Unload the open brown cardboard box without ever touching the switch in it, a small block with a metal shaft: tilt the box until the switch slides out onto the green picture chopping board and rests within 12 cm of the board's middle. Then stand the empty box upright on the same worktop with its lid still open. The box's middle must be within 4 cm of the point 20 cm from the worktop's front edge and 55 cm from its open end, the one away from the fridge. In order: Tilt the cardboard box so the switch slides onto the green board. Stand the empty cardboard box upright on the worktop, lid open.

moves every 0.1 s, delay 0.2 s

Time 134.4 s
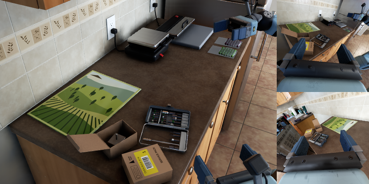C537 R580600472408507461462512592094e718615469 L545608335473507596596498527094e655624288

hold
R492503495498497497500
R480508486494493492500
R467514478492489487500
R458518471491487484500
R454520467492488484500e438519527
R453520465495489485500e435519517
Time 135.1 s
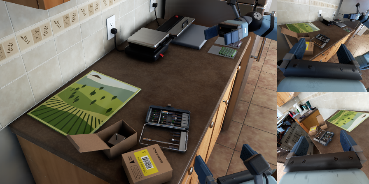C537 R567605463417517446452529583094e702620483 L545608335473507596596498527094e655624288

R453519464497491486500e435516509
R453520464500493488500e437513502
R454520464502495490500e440511495
R455521463505497492500e443509489
R455521462508498494500e446507483
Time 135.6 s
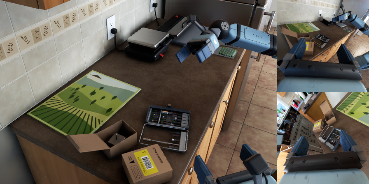C537 R541616443433533433449545573094e667629486 L545608335473507596596498527094e655624288

R456521462510498496500e448505479
R457523462512499499500
R457526462514499502500
R460528463516497505500
R463530465517495508500
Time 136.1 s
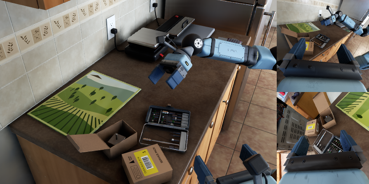C537 R516629422437549440449532580094e639631475 L545608335473507596596498527094e655624288

R471530472516493510500
R480528481514492511500
R489520490510494509500
R496509496
hold
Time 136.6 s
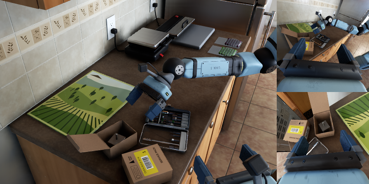C537 R502644409435553446437501578094e625628470 L545608335473507596596498527094e655624288

R501500499
hold
hold
R496506497500499500500
R492513494
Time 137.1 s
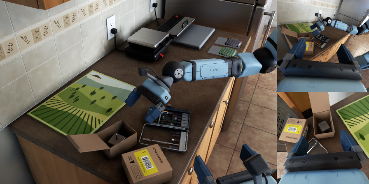C537 R502645409435553446437500577094e625628470 L545608335473507596596498527094e655624288

R489518492500499500500
R488520490e490499488
R487519490e489498486
R488519490e488497488
R489516491e488497490
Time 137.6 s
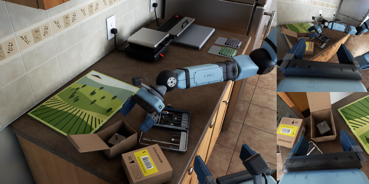C537 R496654404435553445436500576094e620627465 L545608335473507596596498527094e655624288

R491515492e490497491
R492511494e491497492
R494508495e494498494
Re496499496
R499501499
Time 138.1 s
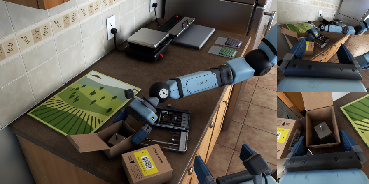C537 R491661400435553445436500576094e614626460 L545608335473507596596498527094e655624288

hold
R500500500500500500483
hold
hold
R500500501500500500494
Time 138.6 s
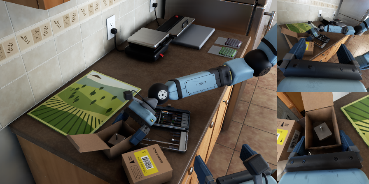C537 R490661400435553445436500576080e614625459 L545608335473507596596498527094e655624288

hold
hold
hold
R500490500
R499478502
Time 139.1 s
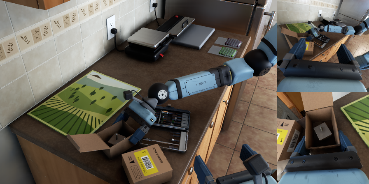C537 R491661400435553445436500576079e614625460 L545608335473507596596498527094e655624288

R497470506499501495500
R496469509498502488500
R495474511498504482500
R494481512497506479500
R494486512495508478500
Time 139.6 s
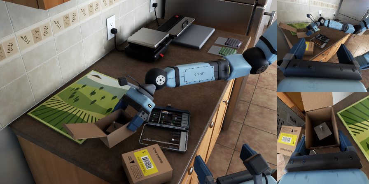C537 R489647404443562446439512579079e610623461 L545608335473507596596498527094e655624288

R494488513494509478500e481490493
R493490514492510479500
R492491515491511481500
R490492517488512484500
R488493519486513487500
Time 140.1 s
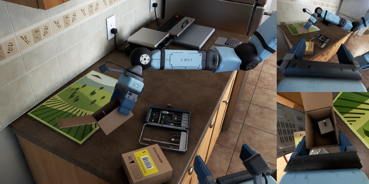C537 R485641412463575445469546583079e600618459 L545608335473507596596498527094e655624288

R488495519484513490500
R487495518482514493500
R487497518481514495500e499500493
R487497518480513497500e500501492
R487498518479512499500e500501493
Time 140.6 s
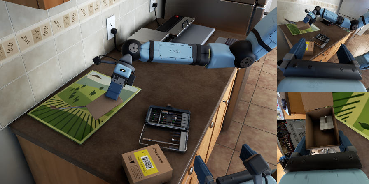C537 R478638423459559431498575566079e597615457 L545608335473507596596498527094e655624288

R487500518479511501500e499501493
R488500516479510502500e499500492
R489500514478510502500e498499491
R490501513478509502500e496497491
R492502512478508502500e495496491
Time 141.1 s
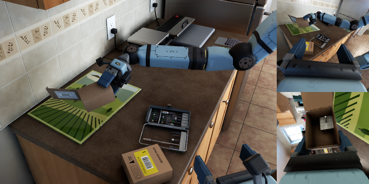C537 R471638431445531423506594533079e596615453 L545608335473507596596498527094e655625288

R494502509478508502500
R495502507480507501500
R497502504484505500500
R498501502487503500500
R499500501493502500500
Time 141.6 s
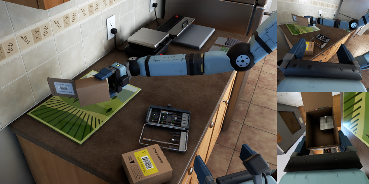C537 R468639436434500425506600494079e593613449 L545608335473507596596498527094e655625288

R500499500498501500500
hold
hold
R499501504492500499500
R498503507485500498500
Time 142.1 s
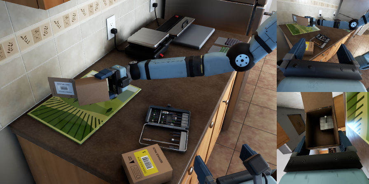C537 R468639436432495426506599488079e592613448 L545608335473507596596498527094e655625288

R498503508483500497500
R498502507483500496500
R499500506485500496500
R499498505488500496500
R499496502
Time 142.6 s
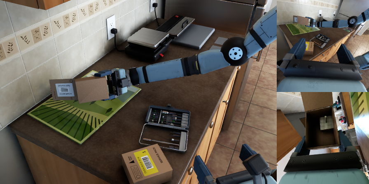C537 R467640440431477431513589457079e587608451 L545608335473507596596498527094e655625288

R500492501498500500500
R504481502e514512486
R508469503501500500500e522519482
R513467503507500502500e525520487
R517472502512500504500
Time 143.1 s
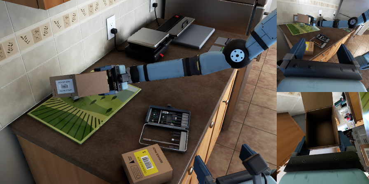C537 R468632441431476432514588454079e592612446 L545608335473507596596498527094e655625288

R520482504513500505500
R522490505512499504500
R520494505511499503500
R515496503509500503500
R508498501505500502500
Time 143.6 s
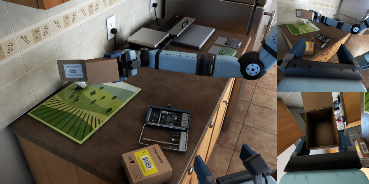C537 R479623443432488427508597476079e605622446 L545608335473507596596498527094e655624288

hold
hold
hold
R500500501
hold
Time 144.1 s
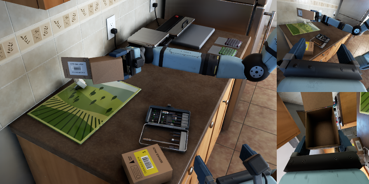C537 R481622444433490427507598481079e607623447 L545608335473507596596498527094e655624288

R500500501
hold
hold
hold
R513502507507499502500e510506504
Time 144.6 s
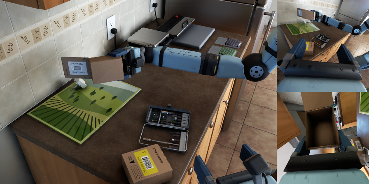C537 R481622444433490427507598480079e607623447 L545608335473507596596498527094e655624288

R527504514514499504500e523512510
R537505520519499506500e533515517
R542506523523499507500e538515522
R545508526525499508500e542514525
R545510526526498508500e543512526
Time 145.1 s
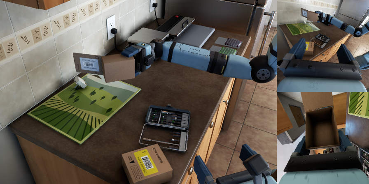C537 R498625454433509426498599514079e621629454 L545608335473507596596498527094e655624288

R544512525526498508500e543509525
R542513525526498508500e543506523
R541514524527498509500e543504521
R539515523527499509500e544502519
R536516522526499509500e543500516
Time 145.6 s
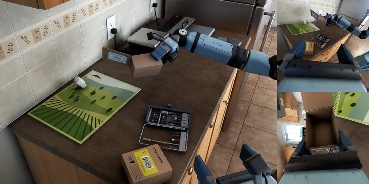C537 R520631466432532434483581556079e645634467 L545608335473507596596498527094e655624288

R534516521526499509500e541498514
R532517520527499509500e540497511
R529518519527499509500e538496507
R526519518526499509500e536496504
R525521517525499508500e534495501
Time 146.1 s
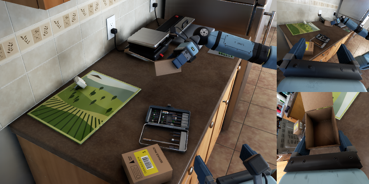C537 R538640478426549454471539587079e668632474 L545608335473507596596498527094e655624288

R524526516523499508500
R523531515519499507500
R518532511511500504500
R510527506
R504520502
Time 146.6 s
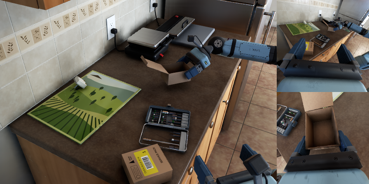C537 R551657487420553472467499594079e685629474 L545607335473507596596498527094e655624288

R501512500
R501505500
hold
hold
hold
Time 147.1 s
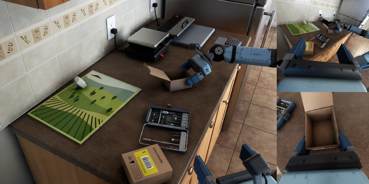C537 R552661487420553472467500594079e686629474 L545608335473507596596498527094e655624288

hold
hold
hold
R499500499
hold
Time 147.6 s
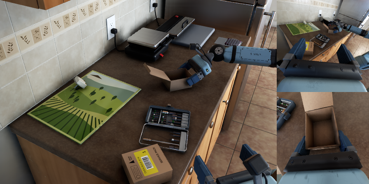C537 R552661487420553472467500594079e686629474 L545608335473507596596498527094e655624288

hold
hold
R501500500500500500515
hold
R500500500
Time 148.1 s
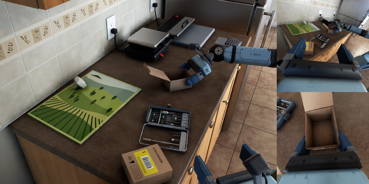C537 R552661487420553472467500594079e685629474 L545608335473507596596498527094e655624288

hold
R503497501
R508491503
R513484504
R516479505500500499500
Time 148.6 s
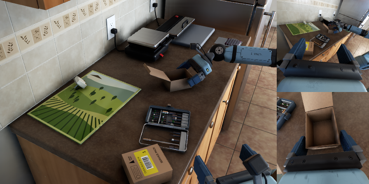C537 R554659487420553472467500594094e687629474 L545608335473507596596498527094e655624288

R517474506501500496500e513495504
R518470507503500492500
R518468506504500489500
R516468505504500489500
R512472504503500491500
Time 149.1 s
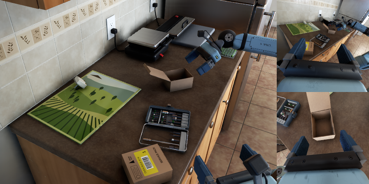C537 R563644491426562475467500595094e694625479 L545608335473507596596498527094e655625288

R509475504501500495500
R505483502500500498500
R502493500
hold
hold
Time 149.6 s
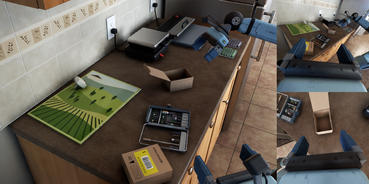C537 R568633492432569477468500595094e695623484 L545608335473507596596498527094e655625288

hold
hold
hold
hold
hold
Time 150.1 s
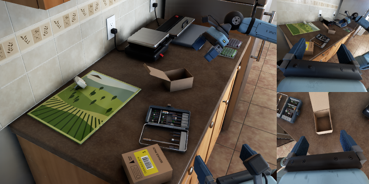C537 R568633492432569476467500595094e695623484 L545608335473507596596498527094e655625288

hold
hold
hold
hold
hold
